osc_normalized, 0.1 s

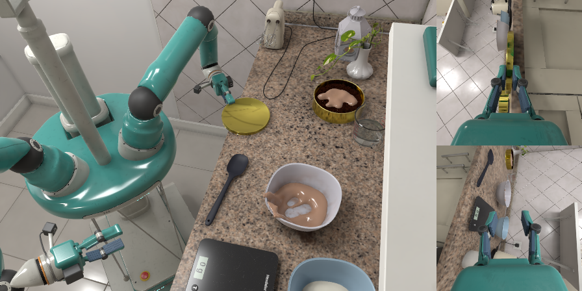R 497 -29 214, -8 97 -23, -2 23 97, 48. L 74 495 6, 99 -13 1, 0 0 -100, 12. Camera 960 66 989, -58 23 -78, 47 88 -9

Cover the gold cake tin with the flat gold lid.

[0.000, 0.000, 0.000, 0.000, 0.000, 0.000, 0.00, 0.000, 0.000, 0.000, 0.000, 0.000, 0.000, 1.00]
